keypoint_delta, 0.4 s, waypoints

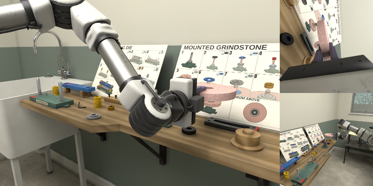R 162 139 549, 65 1 76, 0 -100 2, 20. Base. Camera 277, 0 23 97, 100 2 0

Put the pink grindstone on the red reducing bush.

R378500586466485525466506524 B500500500
